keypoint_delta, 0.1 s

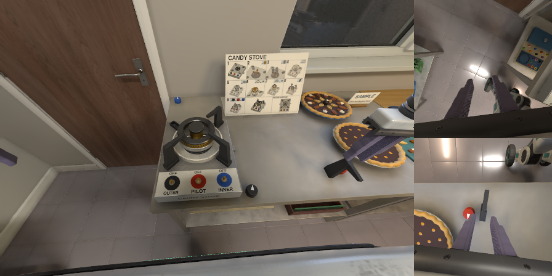R 468 365 240, 0 100 0, -100 0 9, 34. L -467 265 150, 0 100 0, 80 0 60, 44. Base. Camera 494, 0 76 65, 100 0 0

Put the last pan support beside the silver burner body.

R500514498 B500500500
